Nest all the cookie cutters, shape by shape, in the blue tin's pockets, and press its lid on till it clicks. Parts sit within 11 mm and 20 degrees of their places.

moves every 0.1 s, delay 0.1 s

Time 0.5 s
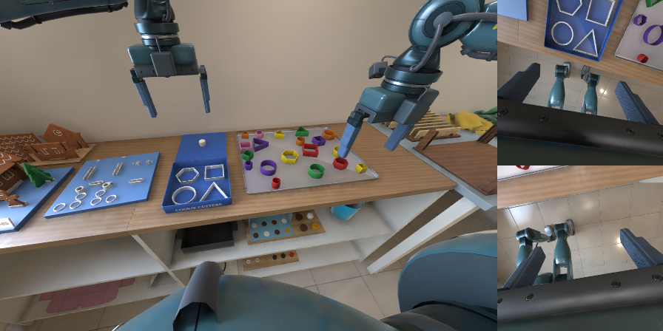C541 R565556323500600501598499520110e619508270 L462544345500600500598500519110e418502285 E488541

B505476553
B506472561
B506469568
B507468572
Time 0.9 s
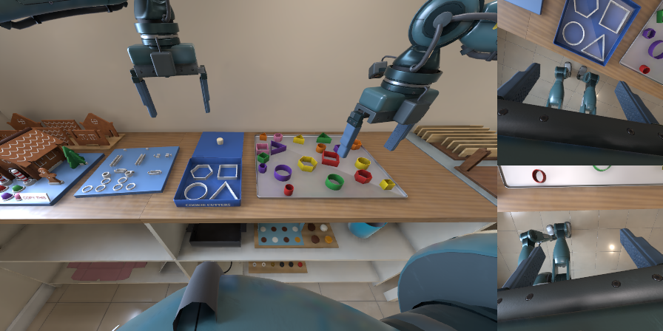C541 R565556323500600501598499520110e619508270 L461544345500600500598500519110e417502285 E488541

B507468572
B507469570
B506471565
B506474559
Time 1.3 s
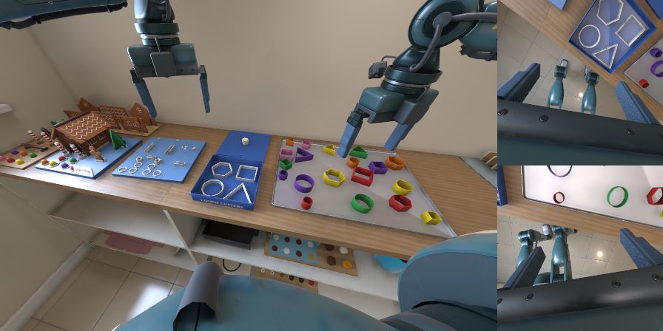C541 R565557323500600500598499520110e618508270 L461544345500600500598500519110e417502285 E488541

B505478549
B503484536
B502490523
B501496510
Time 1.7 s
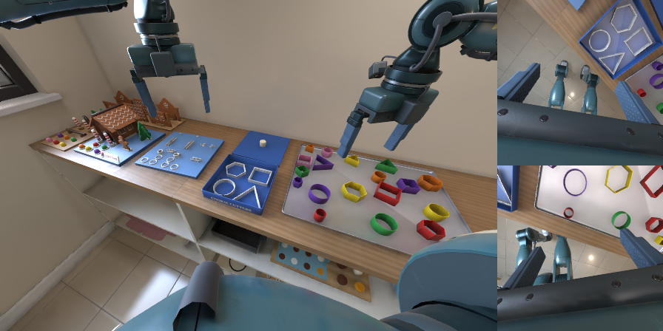C541 R565557323500600500598500520110e618508270 L461544345500600500598500519110e417502285 E488541

hold
hold
hold
hold
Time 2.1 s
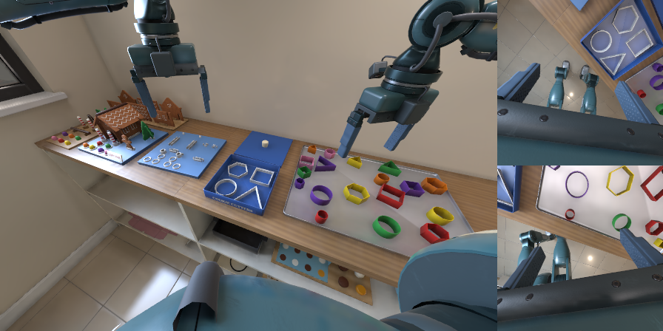C541 R565557323500600501598500520110e618508270 L461544345500600500598500519110e417502285 E488541

hold
E493500
E471499
E439498
E409497
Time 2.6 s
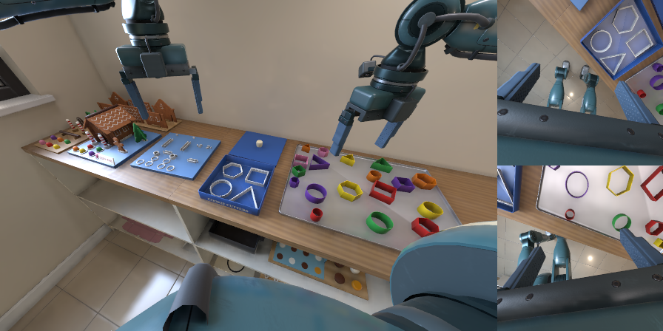C541 R555557329500600501595500530110e613508283 L449544340500600500596500530110e412502276 E482541

E395496
E401496
E428497
hold
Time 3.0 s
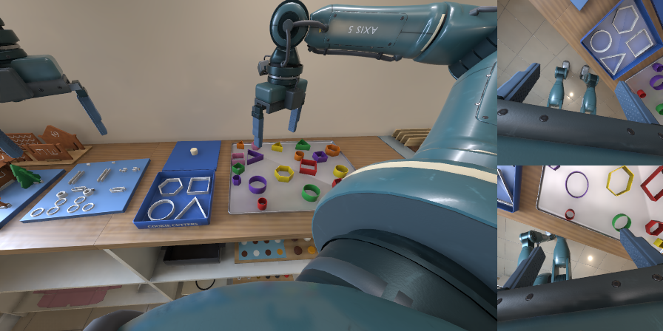C540 R509557344500600501575500566110e582508325 L408544310500600500575500566110e400503237 E458540

hold
hold
hold
hold
hold
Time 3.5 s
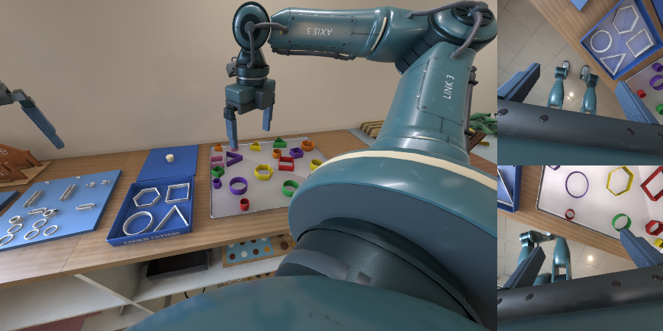C540 R502557344500600501571500571110e576509330 L404544305500600500571500570110e400503231 E454540

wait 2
R501499501500501500500
R503498503501503500500
R506498506502505499500e503497496
R509497508503507499500e505496494
R511495510503509499500e506497494
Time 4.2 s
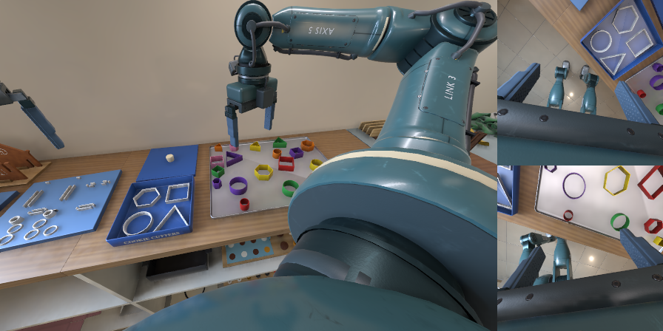C540 R505556346501600503576497565110e577508328 L404544305500600500571500570110e400503231 E454540

R514493512504511499500e508498493
R516493513504513499500e509497491
R519492514505515499500e510497489
R522491515505517499500e512497488
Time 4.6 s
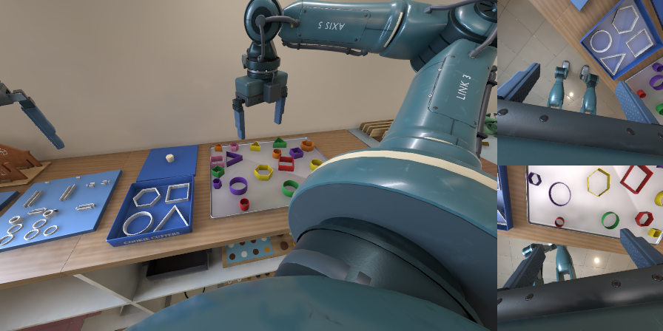C540 R511553351503600508585493551110e581507324 L404544305500600500571500570110e400503231 E454540

R525491516505518500500e513498487
R529491516506519500500e514500486
R531491515506521500500e515501485
R534491514505523500500e515502484
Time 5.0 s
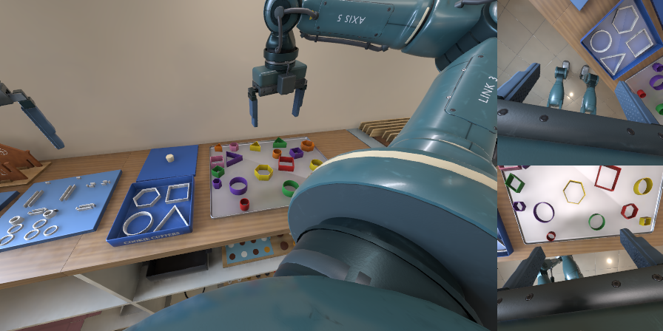C540 R523549358506599515597490524110e588507318 L404544305500600500571500570110e400503231 E454540

R536493513504524501500e516504484
R538494511504524502500e517507483
R539496509504524502500e517508483
R540498507504526502500e517511483
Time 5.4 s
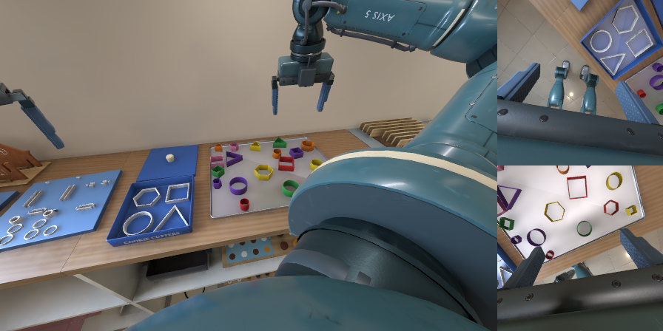C540 R539546363510598518599493487110e595510310 L404544305500600500571500570110e400503231 E454540

R540501506503526503500e516513484
R539504504501525504500e516515485
R538507502501524504500e515517486
R537510500500524504500e514520487
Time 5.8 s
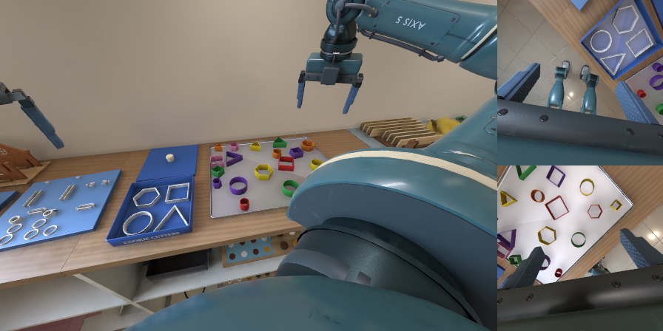C540 R557548365511598517586500450110e602517303 L404544305500600501571500570110e400503231 E454540

R533513498499523504500e512520488
R530515497499522504500e511521489
R527516497498520504500e509521492
R524517496498518504500e507520493
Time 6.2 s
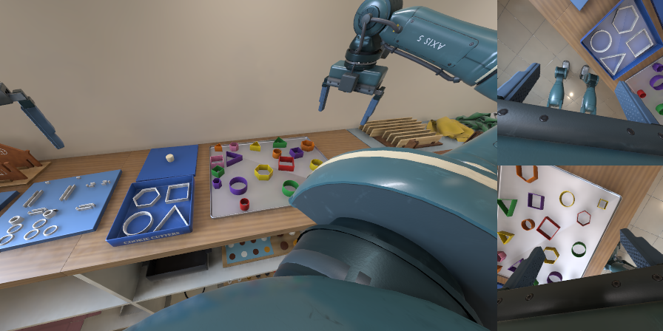C540 R571554363509599513564504423110e607526298 L404544305500600500571500570110e400503231 E454540

R521519496497517503500e506520494
R516519496497516503500e505520495
R513518496497514503500e504519496
R511517496497512503500e503518497
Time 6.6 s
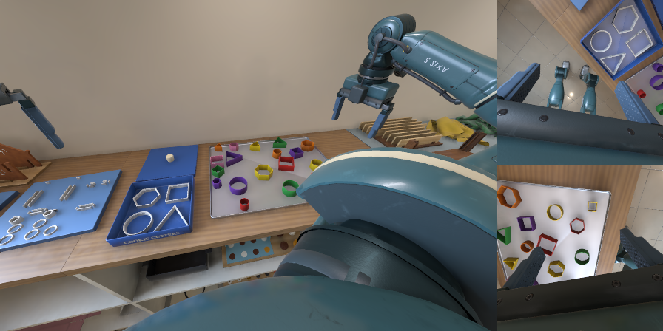C540 R580562361505600507542504409110e609535296 L404544305500600500571500570110e400503231 E454540

R509515497497511503500e502516498
R506513497498509502500e501513499
R505512498498507502500e501512499
R503510498498506502500e501510499
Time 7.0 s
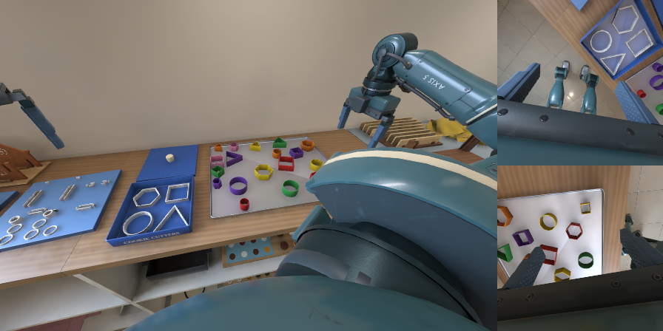C540 R583569360502600502527502404110e610542295 L404544305500600500571500570110e400503231 E454540

R502507499499504501500e501505500
R501504499499502500500e499503500
hold
hold
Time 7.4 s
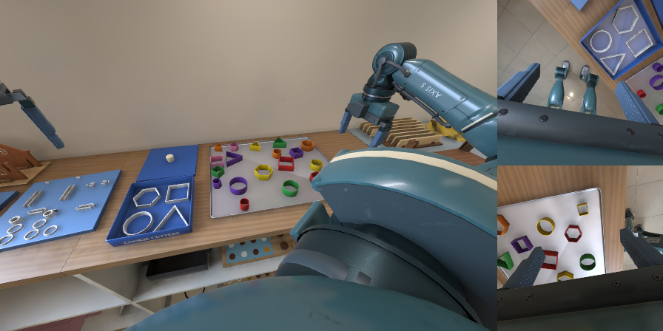C540 R584572359500600500522500402110e610544295 L404544305500600500571500570110e400503231 E454540

R500502500500500500460
R500511500500500500460e501496494
R500522500500500500460e503492490
R500535500500500500460e503486488
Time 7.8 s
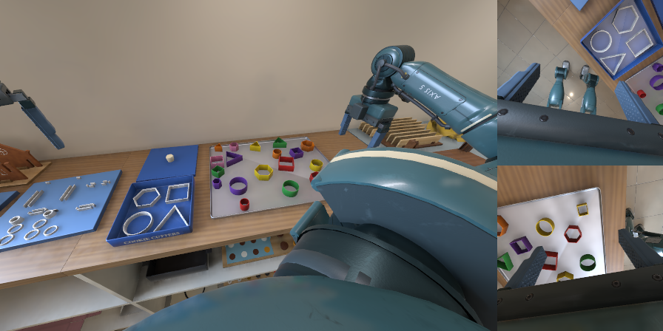C540 R584575360500600500522500402097e611542293 L404544305500600500571500570110e400503231 E454540

R500545499500500501460
R500549499500500501460
R501547500500500500462
R500537500
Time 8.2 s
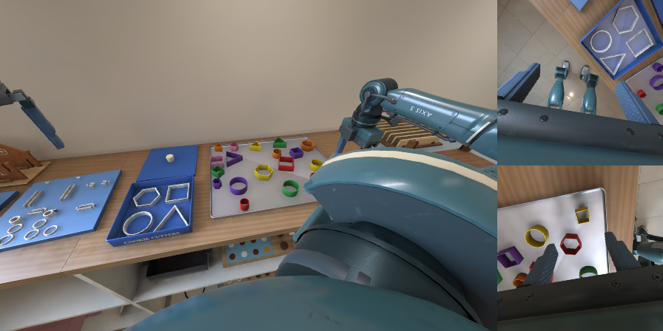C540 R584595359500600500521500402061e611540290 L404544305500600500571500570110e400503231 E454540

R499525500e500504501
R500513499e501505498
hold
hold
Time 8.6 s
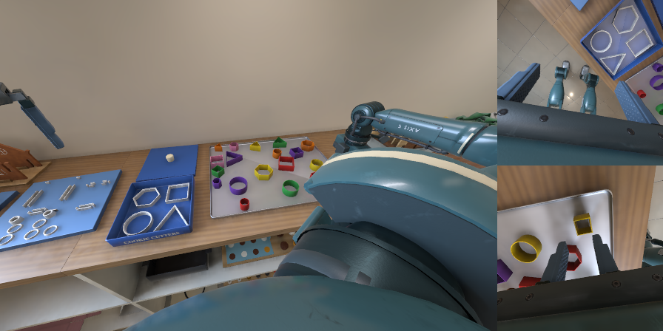C540 R584604359500600500521500402036e611541290 L404544305500600500571500570110e400503231 E454540

hold
R503506499
R506513498500501500500
R508515497
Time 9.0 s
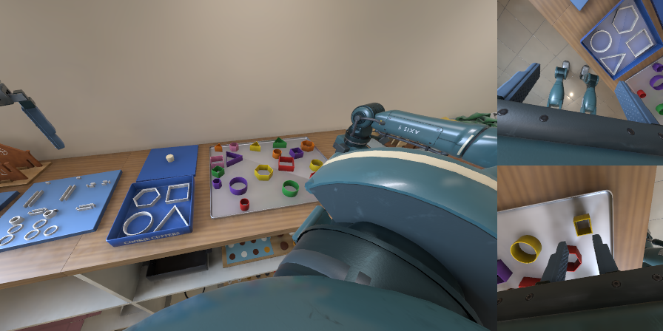C540 R585606359500600500521500402036e611541290 L404544305500600500571500570110e400503231 E454540

R507514497
R504508498
hold
R500500500
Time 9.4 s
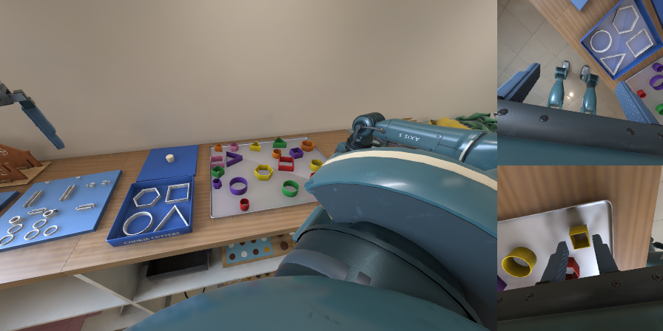C540 R587611358500600500521500402036e611541289 L404544305500600500571500570110e400503231 E454540

hold
R500501500
R500507500
R500513500
R500513500
R500510500501500500489
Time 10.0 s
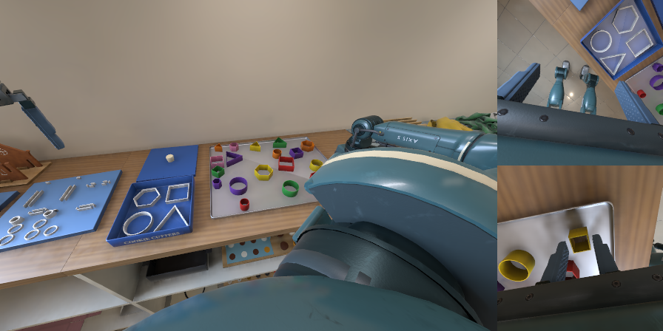C540 R587615358500600500521500402036e611542290 L404544305500600500571500570110e400503231 E454540

R500506500e501505498
Re500504499
hold
R499501501500500500496
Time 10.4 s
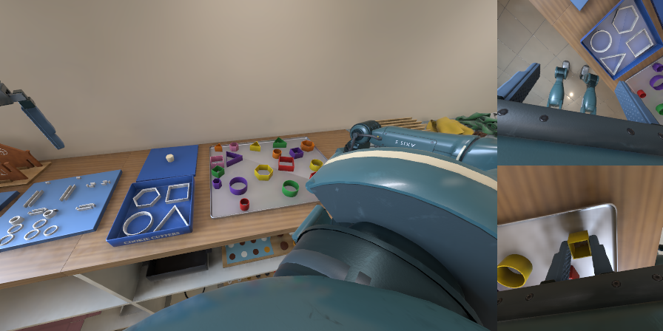C540 R587617358500600501520501402027e611542290 L404544305500600500571500570110e400503231 E454540

hold
hold
hold
hold
R500489500
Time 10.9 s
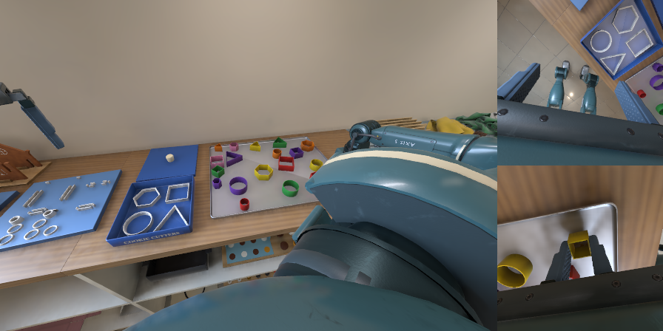C540 R587617358500600501521501402027e611542290 L404544305500600500571500570110e400503231 E454540

R498477501
R486472504499499500500
R473473508499497500500e496500515
R461482513500495500500e493504525
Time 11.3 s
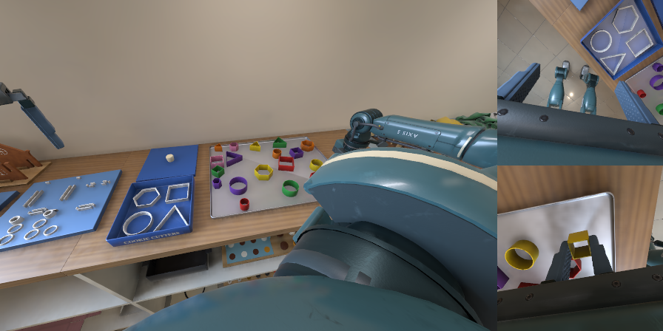C540 R579604361500600500524500403027e611541292 L404544305500600500571500570110e400503231 E454540

R453492516500494500500
R451498516500493500500
R449500516500493501500
R450500516500493501500
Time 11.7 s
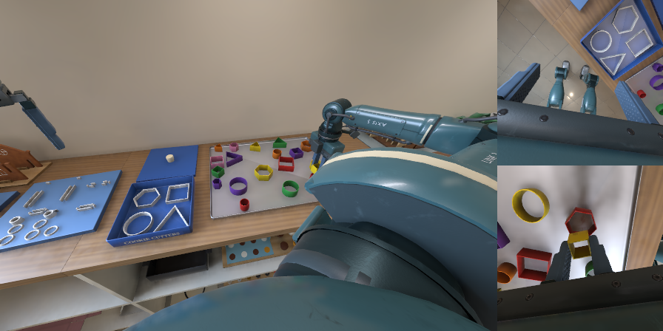C540 R560604368500600500532500405027e605542308 L404545305500600500571500570110e400503231 E454540

R450500516500493500500
R451500516500494500500
R450500516501494500500
R450500516501493500500
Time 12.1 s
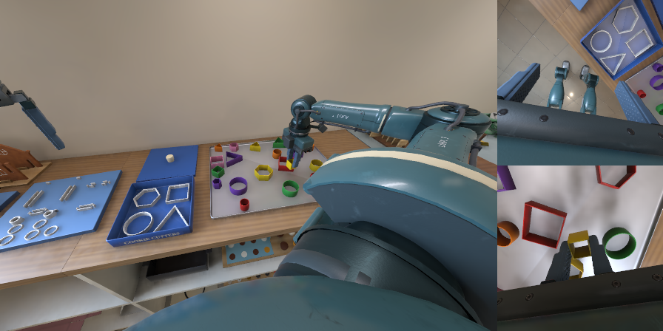C540 R538604375500600500541500409027e593543325 L404544305500600500571500570110e400503231 E454540

R451500516500493500500
R451500516500494501500
R451501516501494501500
R451503516501493500500
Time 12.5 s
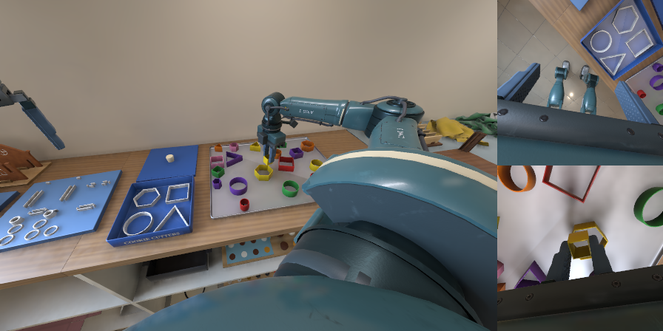C540 R516604383500600500550500414027e576545339 L404544305500600500571500570110e400503231 E454540

R454506515500494500500e459501521
R464508512500496500500
R476508508501497500500
R488506503
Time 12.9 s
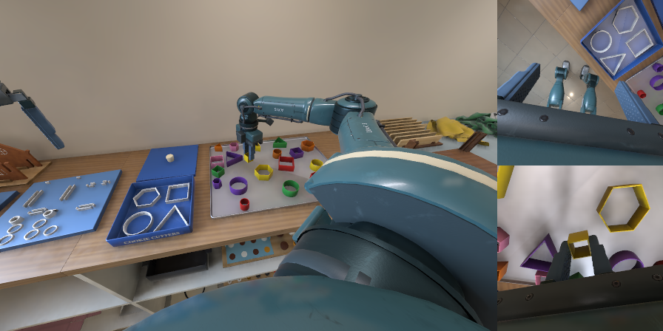C540 R500607388500600500556500417027e561545346 L404544305500600500571500570110e400503231 E454540

hold
hold
R501500500
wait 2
R501502500
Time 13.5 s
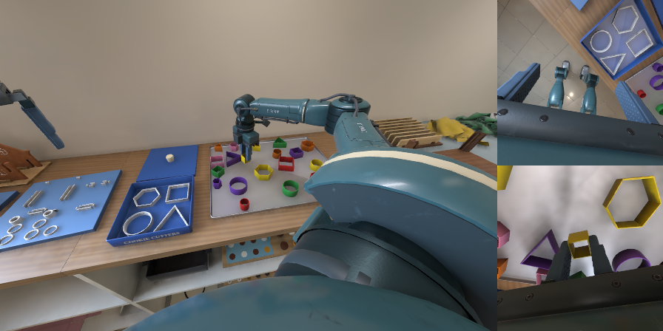C540 R499607389500600500557500418027e561546346 L404544305500600500571500570110e400503231 E454540

R501506500500499500500
R501514500
R500521500
R500522500
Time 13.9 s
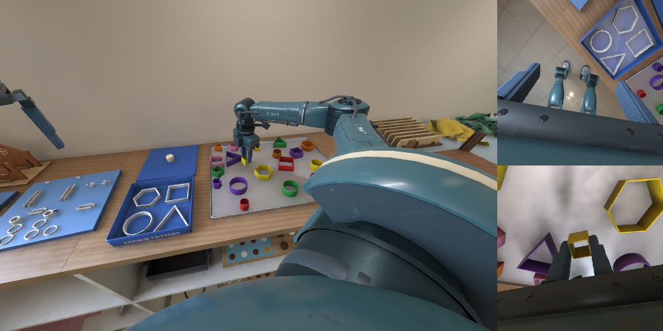C540 R499613389500600500557500418027e560547346 L404544305500600500571500570110e400503231 E454540

R499517500
R500509500
R500505500
hold
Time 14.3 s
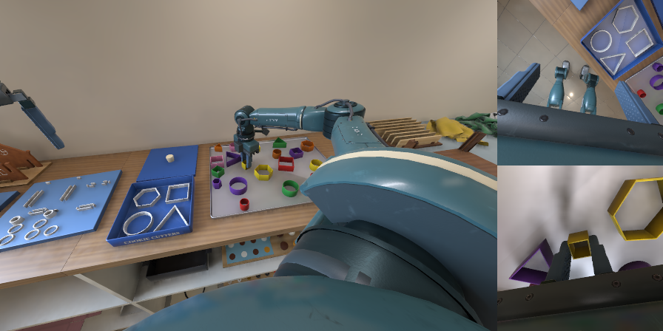C540 R499616389500600501557500418027e560549347 L404544305500600501571500570110e400503231 E454540

hold
R500502500
R500500500500500500510
R500500500500500500509
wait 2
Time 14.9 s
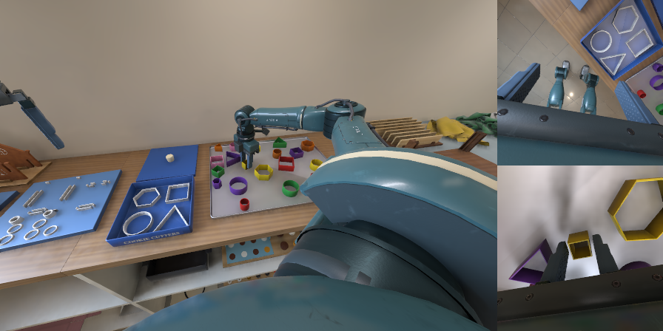C540 R499616389500600501557500418036e560548346 L404544305500600500571500570110e400503231 E454540

R499498500
R499490500
R497483499500499500500
R484482494500495500500
